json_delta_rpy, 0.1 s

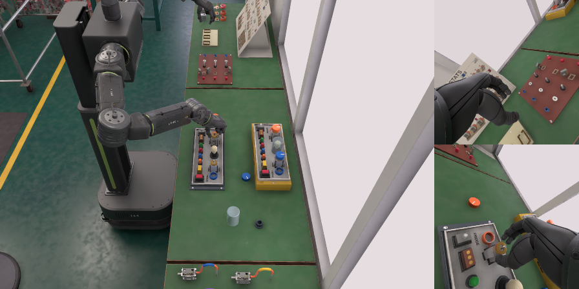R 442 -291 64, -2 -1 -100, 83 56 -2, 30, tips 12 18 104, 20 61 105, 6 60 105, -9 34 53, -19 33 48. L 393 358 191, 0 0 -100, -97 26 0, 36, tips 13 -15 105, 20 -64 106, 6 -64 105, -9 -34 55, -18 -33 50. Base. Camera 448 -1297 1090, 0 68 -74, 100 0 1

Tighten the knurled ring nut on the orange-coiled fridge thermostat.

{"right": {"position": {"x": -0.8, "y": -0.1, "z": -0.6}, "rotation": {"roll": 0.3, "pitch": -0.1, "yaw": 11.0}, "little": {"little_x": 0.5, "little_y": 0.1, "little_z": 1.2}}}
